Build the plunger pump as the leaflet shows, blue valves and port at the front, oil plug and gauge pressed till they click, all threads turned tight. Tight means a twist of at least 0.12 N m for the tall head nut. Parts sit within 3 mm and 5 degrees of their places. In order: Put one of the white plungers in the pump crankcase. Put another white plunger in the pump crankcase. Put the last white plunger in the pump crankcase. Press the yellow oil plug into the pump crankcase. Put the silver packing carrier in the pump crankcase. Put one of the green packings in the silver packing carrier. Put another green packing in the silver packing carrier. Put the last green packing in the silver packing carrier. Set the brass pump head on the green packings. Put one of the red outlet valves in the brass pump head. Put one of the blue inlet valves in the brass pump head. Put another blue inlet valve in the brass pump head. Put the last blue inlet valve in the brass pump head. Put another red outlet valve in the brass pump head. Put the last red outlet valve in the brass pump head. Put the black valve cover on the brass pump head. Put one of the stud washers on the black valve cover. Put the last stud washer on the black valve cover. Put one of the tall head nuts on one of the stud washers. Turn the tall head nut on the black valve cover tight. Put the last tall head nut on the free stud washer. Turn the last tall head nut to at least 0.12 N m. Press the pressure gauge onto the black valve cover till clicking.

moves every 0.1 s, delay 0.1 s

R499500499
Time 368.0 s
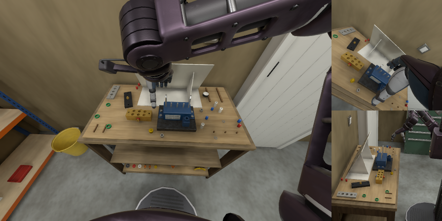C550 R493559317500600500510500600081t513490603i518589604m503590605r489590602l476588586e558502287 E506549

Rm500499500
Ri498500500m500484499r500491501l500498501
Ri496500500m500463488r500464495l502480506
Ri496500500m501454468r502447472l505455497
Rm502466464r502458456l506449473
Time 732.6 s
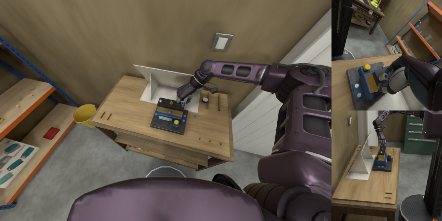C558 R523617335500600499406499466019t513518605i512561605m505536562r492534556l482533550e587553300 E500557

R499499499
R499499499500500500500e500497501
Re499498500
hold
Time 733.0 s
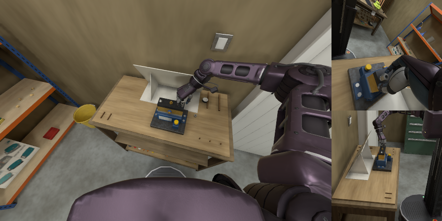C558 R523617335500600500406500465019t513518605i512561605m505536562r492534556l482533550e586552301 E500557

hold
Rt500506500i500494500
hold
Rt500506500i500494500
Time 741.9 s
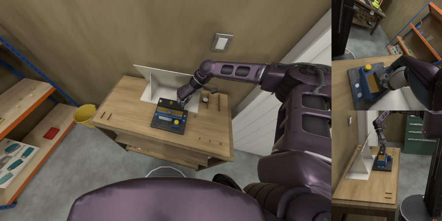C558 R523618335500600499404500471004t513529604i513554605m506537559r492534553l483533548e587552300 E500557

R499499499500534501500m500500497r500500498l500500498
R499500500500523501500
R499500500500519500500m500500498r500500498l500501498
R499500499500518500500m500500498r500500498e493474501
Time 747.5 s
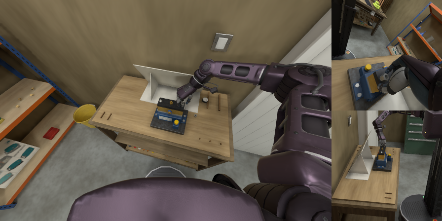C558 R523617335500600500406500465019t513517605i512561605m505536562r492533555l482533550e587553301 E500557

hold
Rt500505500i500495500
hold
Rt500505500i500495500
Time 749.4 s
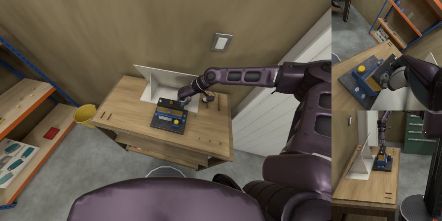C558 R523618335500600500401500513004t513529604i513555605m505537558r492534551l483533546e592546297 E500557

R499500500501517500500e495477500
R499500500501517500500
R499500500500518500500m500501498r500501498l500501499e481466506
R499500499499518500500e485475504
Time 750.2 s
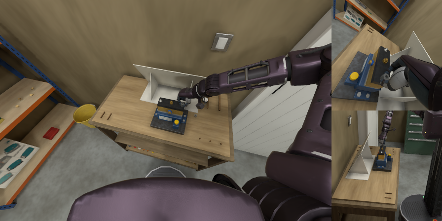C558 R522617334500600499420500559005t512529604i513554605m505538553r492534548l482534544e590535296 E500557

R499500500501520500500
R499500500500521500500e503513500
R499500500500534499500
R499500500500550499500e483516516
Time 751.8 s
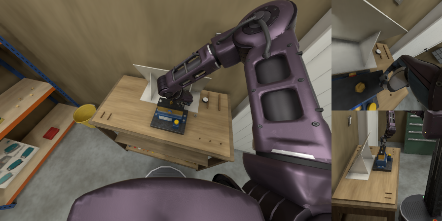C558 R522617335500600500591500542012t513524604i513558605m505538553r492535547l482535543e549529312 E500557

Ri500501500m500500505l501498504
R499500499500497500500t500498500m500500505l500500502
R500500499500479500500m500500502r500500502l500500501e503489496
R500499499500458500500m500500502l500500501
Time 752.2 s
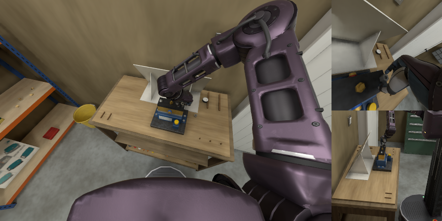C558 R522617335500600500590500543019t513517604i513561605m505537559r492534552l482533547e549529311 E500557

R500499498500446500500r500500502l501499502
R500500497500442500500r500500502l500500503e547501490
R500500498500441501500m500500501l500500502e567519486
R500500498500442501500e577531479
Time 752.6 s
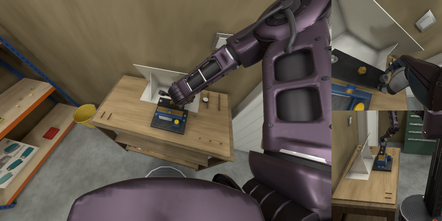C558 R523617335501600500543500590020t513517605i513561605m505537561r492534554l482533549e560525308 E500557

R501500499500442501500e572533472
R500500499500443500500m500500501e557528471
R500500500500443500500e538513476
R499500499500445501500m500499501
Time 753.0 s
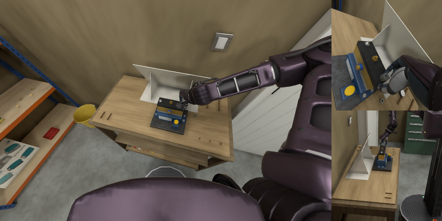C558 R522618334501600499463502593019t513517605i513561605m505537561r492534555l482533550e586537299 E500557

R499499501500457502500
R499498502501473502500e483474504
R500498503501483501500e495493501
R500499501500485500500
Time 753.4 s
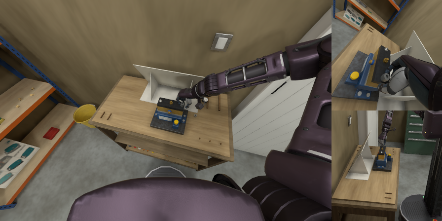C558 R523618334501600500416501555019t513517605i513561605m505536562r492534555l482533550e585529298 E500557

R500499500500485500500
R499500499500484500500
R499500499500484500500
R499500500500480500500
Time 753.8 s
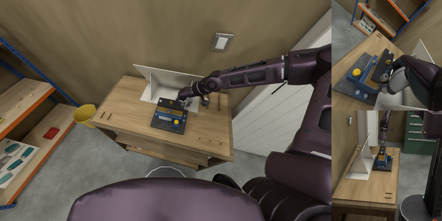C558 R523617335501600500407501536019t513517605i513561605m505536562r492534555l482533550e589537296 E500557

R499499500500467500500
R500499500500456500500e493529509
R499499499500459501500
R498500499500468501500
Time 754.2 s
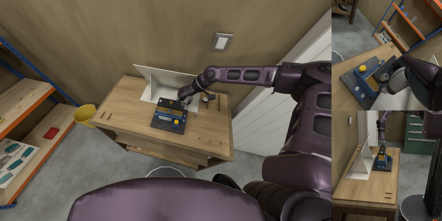C558 R523617335501600499400501494019t513517605i513561605m505536562r492534555l482533550e590549298 E500557

R498500499500483500500
hold
hold
R500500499501500500500
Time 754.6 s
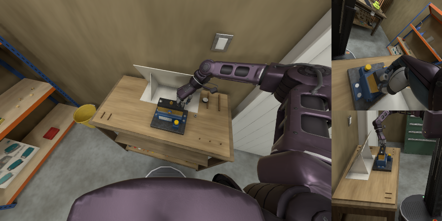C558 R523618335500600499406499465019t513517605i513561605m505536562r492534555l482533550e586553301 E500557

hold
hold
Rt500505500i500496500
hold
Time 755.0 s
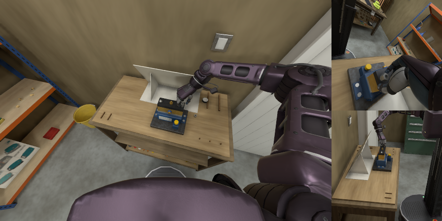C558 R523618335500600500406500465019t513517605i513561605m505536562r492534555l482533550e587553301 E500557

Rt500505500i500495500
Rt500504500i500495500
Rt500504500i500499500
Rt500504500i500501500
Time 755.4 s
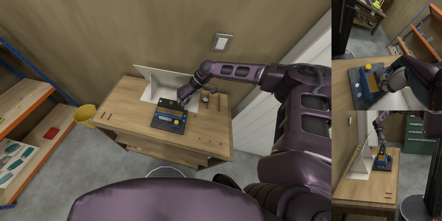C558 R523618335500600500406500465010t513523605i513557606m505536562r492534555l482533550e587553301 E500557

Rt500504500i500501500
Rt500504500
Rt500504500
Rt500505500
Rt500503499i501495499
Rt500507497i501490497m500500498r500500499l500500498
Rt501512495i502486496m500500497r500500497l501500498
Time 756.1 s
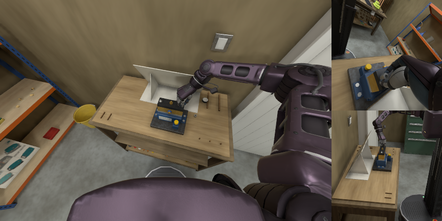C558 R523618335500600500406500465005t513529605i513557605m505536562r492534555l482533550e586553301 E500557

hold
R499499499500512499500m500500497r500500498l501501498
R499499499500533499500r500500498e515485487
R499499498500544500500m500500497r500500498l500500498
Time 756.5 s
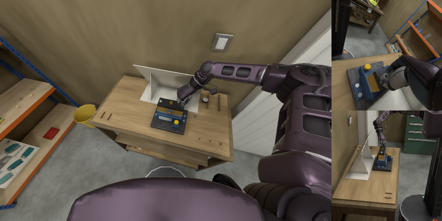C558 R523618335501600500403501476004t513530604i514555605m505536558r492534552l483533547e587552300 E500557

R499499498501541500500
R498500499500536500500m500500497r499500498l500500498e499466496
R498500500500532500500
R498499500500525501500e477456506
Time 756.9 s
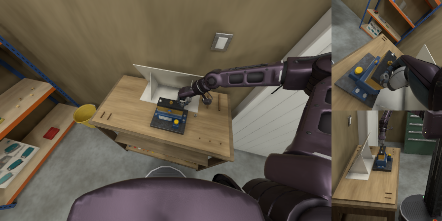C558 R523618335501600500405501532004t513530604i514555605m506536555r492534550l482533545e591541296 E500557

R498499498500519501500m500501498r500501498l500501498
R498500498499516500500e505503497
R498500499500515500500
R499499500500516500500t503512496i501490497r500501499l500501499
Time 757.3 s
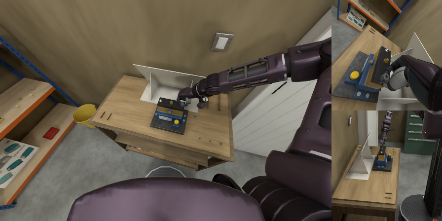C558 R523617334500600499417501556004t512529604i513555605m506537553r492534548l482534543e587531297 E500557

R499499500500516500500
R499500500500517500500
R499500499500528499500
R499500500501542499500t502511497i501491498r500501500e497525506
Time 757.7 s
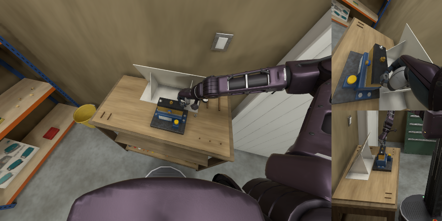C558 R522617335501600499438501579004t514529604i513555605m506537553r492535547l482535542e593543295 E500557

R498499500501536500500t500504499i500496499
R498499500501518501500t499499500i500501500r500499500
Rt500498500i500503500r500499500
Rt500496500i500505500
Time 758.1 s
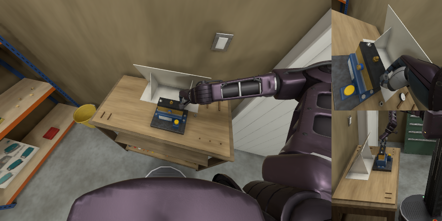C558 R522617335500600500467500594007t513527605i513556605m506537553r492535547l482535542e591547297 E500557

Rt500491500i500507500m500499503r500500501l500498502
Ri500503500m500500505r500499505l500498504
Rm500500505r500499504
R499499499500499500500m500500505
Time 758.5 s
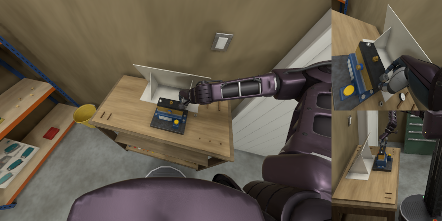C558 R522617335500600500467500594018t513519605i513561605m506537557r492534550l482533545e591547297 E500557

R500500499500484500500m500500504r500501503l501500504
R500501499500465499500m500500503e509483491
R500500499500463500500m500500502r500501503
R499498500500472500500r500500502l500500501
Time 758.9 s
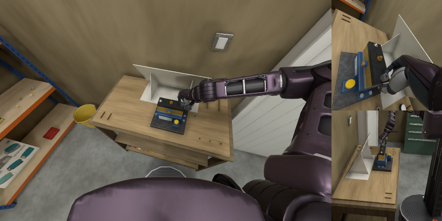C558 R523618335501600500440501580019t513518605i513561605m506537561r492535553l482533549e593545295 E500557

R499499500500480500500
R499499500500483500500r500499501
R499500499499483500500
R499500499499483500500e479473508
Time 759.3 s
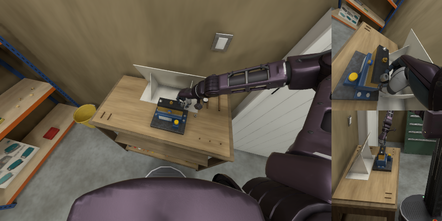C558 R523618335500600500419500559019t513518605i513561605m506537562r492534555l482533550e590537296 E500557

R500499501501484500500
R499499501501484500500
R499500499500483500500
R500500498500482500500
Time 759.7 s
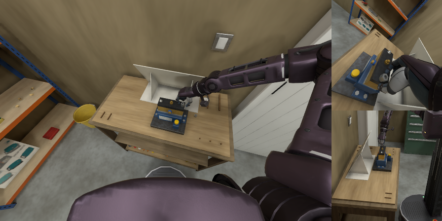C558 R523617335500600500408500539019t513518605i513561605m506537562r492534555l482533550e588533297 E500557

R500499499500482500500
R498499499500483500500
R498499499500481500500
R499500499500479500500
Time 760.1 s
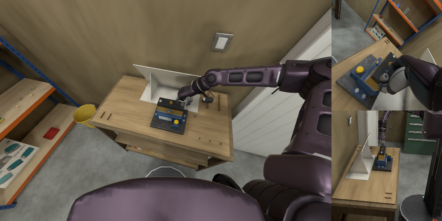C558 R522617335500600500401500515019t513518605i513561605m506537562r492534555l482533550e592544296 E500557

R500500500500485500500
R499500500500493500500
R499499499
hold
